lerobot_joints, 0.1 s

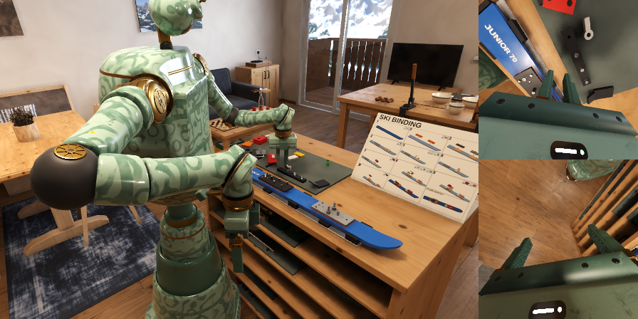R joints 11 88 -29 134 100 -90 73, 282 -371 175, 1 0 -100, -1 100 0, 110. L joints 23 34 -32 110 92 -135 4, 387 242 88, -1 0 -100, 100 8 -1, 20. Torso joints 439. Base. Camera 357 -881 653, -12 89 -44, 99 12 -4
{"right_j1.pos": 10.7, "right_j2.pos": 88.4, "right_j3.pos": -28.6, "right_j4.pos": 134.1, "right_j5.pos": 100.0, "right_j6.pos": -90.3, "right_j7.pos": 72.9, "right_grip.pos": 100, "left_j1.pos": 23.4, "left_j2.pos": 34.1, "left_j3.pos": -31.6, "left_j4.pos": 109.6, "left_j5.pos": 92.3, "left_j6.pos": -135.5, "left_j7.pos": 4.2, "left_grip.pos": 18, "t1.pos": 438.5, "forward.pos": 0.0, "left.pos": 0.0, "turn_left.pos": 0.0}

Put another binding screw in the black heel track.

{"right_j1.pos": 10.7, "right_j2.pos": 88.5, "right_j3.pos": -28.6, "right_j4.pos": 134.1, "right_j5.pos": 100.0, "right_j6.pos": -90.2, "right_j7.pos": 72.9, "right_grip.pos": 100, "left_j1.pos": 25.0, "left_j2.pos": 32.2, "left_j3.pos": -28.7, "left_j4.pos": 101.6, "left_j5.pos": 87.4, "left_j6.pos": -131.4, "left_j7.pos": 3.2, "left_grip.pos": 18, "t1.pos": 438.5, "forward.pos": -0.1, "left.pos": 0.1, "turn_left.pos": 0.0}
